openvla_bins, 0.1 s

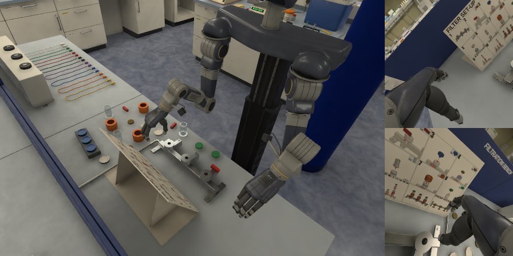R -163 32 1059, -4 73 68, -88 30 -37, 66, tips 14 6 124, 24 87 125, 6 88 125, -10 40 66, -21 39 60. L 190 232 758, -4 73 68, 88 -30 38, 96, tips 15 12 123, 21 -106 124, 4 -106 125, -13 -107 122, -28 -104 102. Base. Camera 895, 4 -73 -68

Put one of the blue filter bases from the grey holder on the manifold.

109 125 130 128 130 130 176 128 128 128 128 128 128 128 128 128 128 128 128 128 128 128 128 128 128 128 128 128 255 128 128 128 128 128 128 128 128 128 128 128 128 128 128 128 128 128 128
